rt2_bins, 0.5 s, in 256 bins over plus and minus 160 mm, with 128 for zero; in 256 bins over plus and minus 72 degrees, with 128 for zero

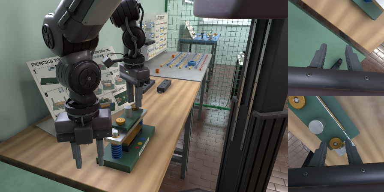R 336 -45 146, 0 0 -100, 41 -91 0, 38. L 474 180 106, 0 0 -100, -100 0 0, 38. Base. Camera 422 571 427, -17 -90 -39, -98 19 0

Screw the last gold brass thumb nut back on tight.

0 96 76 128 128 128 146 168 128 128 128 128 128 128 167 128 128 128
